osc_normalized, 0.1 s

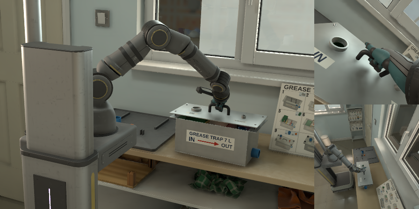R 477 -311 159, 8 18 -98, 99 -7 7, 0, tips 54 80 67, 19 39 47, 4 38 45. Base. Camera -1178 -755 692, 88 38 -28, 40 -92 3

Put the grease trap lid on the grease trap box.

[0.001, -0.001, -0.021, 0.000, 0.000, 0.000, 1.00, 0.000, 0.000, 0.000, 0.000, 0.000, 0.000, 0.000, 0.000, 0.000, 0.000, 0.000, 0.000]
